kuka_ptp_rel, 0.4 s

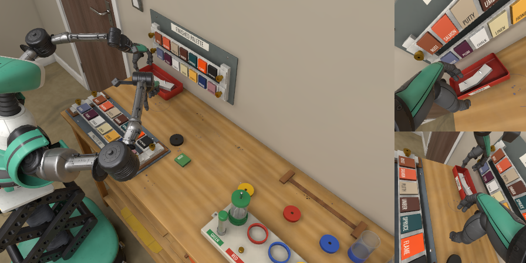R joints 133 57 -104 104 110 -60 -4, 541 -147 154, 0 0 -100, 64 77 -1, 59, tips 15 10 125, 24 84 125, 7 84 125, -9 40 66, -22 39 59. L joints 122 24 -95 77 72 -76 61, 675 69 154, 3 0 -100, -99 -10 -3, 57, tips 15 -11 125, 24 -83 126, 7 -83 125, -10 -41 65, -22 -39 60. Torso joints 161. Base. Camera 28 -1029 1042, 45 51 -73, 74 -67 -1

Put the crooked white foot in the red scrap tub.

R: PTP_REL {A1 0.07, A2 0.04, A3 0.01, A4 0.10, A5 -0.02, A6 -0.02, A7 0.07}
R: GRIP(59.7)
L: PTP_REL {A1 -0.08, A2 0.40, A3 0.53, A4 0.26, A5 1.11, A6 -0.56, A7 -0.76}
L: GRIP(60.6)
L: SET_ring({ring_x 0.0, ring_y 1.0, ring_z 1.1})
